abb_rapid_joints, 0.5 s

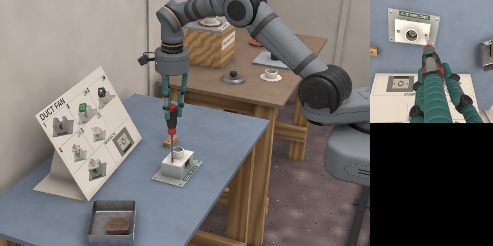R joints -37 48 48 67 -22 77 96, 641 5 1057, 0 -1 -100, -79 62 -1, 31. Torso joints 874. Base. Camera 2 1384 1792, 35 -82 -45, -91 -40 2
MoveAbsJ [-37.1,48.0,47.8,67.1,-21.9,76.5,95.9], vmax, fine, tool0;
g_MoveTo 31.1;
Set_torso [874.3];
Set_base [0.0,0.0,0.0];

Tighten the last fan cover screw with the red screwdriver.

MoveAbsJ [-43.8,56.3,52.2,58.5,-23.6,81.3,148.2], vmax, fine, tool0;
g_MoveTo 0.0;
